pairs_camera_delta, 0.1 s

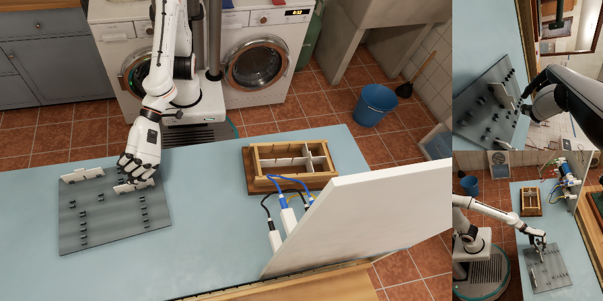R -307 76 910, -68 62 41, 36 76 -54, 1, tips 19 49 176, 30 84 178, 7 57 91, -14 54 83, -31 54 77. Camera 1733, 5 -55 -84

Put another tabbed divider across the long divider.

position x=-3 y=+1 z=+3 rotation rx=+0.0 ry=-0.1 rz=+0.9 grip=+1 thumb thumb_x=+0 thumb_y=+0 thumb_z=-1 index index_x=-1 index_y=+0 index_z=+0 middle middle_x=+0 middle_y=+0 middle_z=+0 ring ring_x=+0 ring_y=+0 ring_z=+0 little little_x=+1 little_y=+0 little_z=+0
